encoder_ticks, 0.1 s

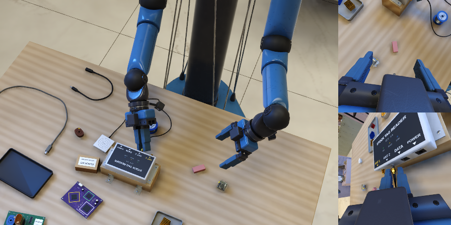R joints -2 -6 91 30 -33 11, 563 -137 58, 78 30 -55, -14 -77 -62, 15. L joints 3 15 89 34 -94 -73, 557 116 125, 15 -56 -82, -97 -25 -1, 94. Torso joints 749. Base. Camera 1398 35 1495, -57 -7 -82, -19 98 5
2024,1976,3081,2394,1673,2177,15,2084,2213,3058,2439,977,1215,94,749,0,0,2048

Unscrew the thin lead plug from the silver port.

2073,1979,3027,2683,1682,1991,15,2084,2213,3058,2439,977,1214,94,749,0,0,2048
